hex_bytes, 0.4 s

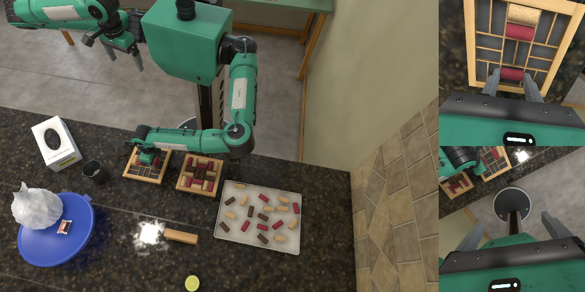R -327 615 694, 0 100 0, -89 0 45, 110. L -287 1004 494, -1 100 -2, 21 2 98, 44. Base. Camera 1049, 0 87 50, 100 0 0

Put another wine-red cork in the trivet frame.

8008008008008008000008067F884F800800800767800800800
